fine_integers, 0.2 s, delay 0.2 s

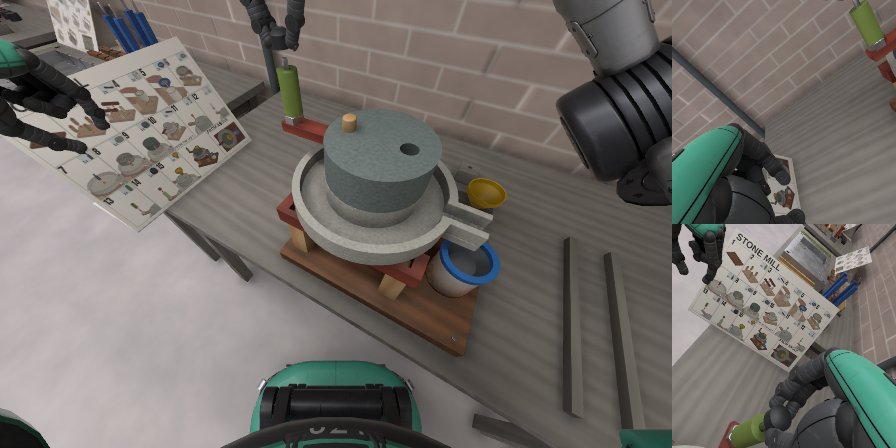R 524 66 377, -1 1 -100, 54 84 0, 14, tips 14 32 124, 23 62 126, 6 60 125, -10 43 56, -22 42 51. L 448 330 295, 23 -11 -97, -88 41 -26, 13, tips 15 -27 124, 15 -68 125, 7 -43 74, -10 -40 66, -22 -39 59. Base. Head 0 42. Camera 181 0 470, 57 0 -82, 0 -100 0
52404,6643,37669,-8831,-30003,-95,1400,1449,3210,12396,2344,6173,12571,566,6046,12467,-1014,4253,5589,-2173,4179,5112,44773,32989,29487,-16046,25158,-3299,1342,1495,-2691,12383,1488,-6752,12549,663,-4314,7423,-971,-4010,6584,-2165,-3863,5916,0,0,0,-8,7341

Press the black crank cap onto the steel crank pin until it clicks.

52392,6546,36512,-8784,-29836,-415,4,1841,5875,11305,2079,4526,11960,548,4948,11979,-1033,4277,5551,-2104,4103,5191,44780,32959,29493,-16046,25158,-3294,1353,1499,-2670,12385,1479,-6725,12574,657,-4325,7445,-974,-4002,6584,-2132,-3877,5862,-1,-6,1,20,7342
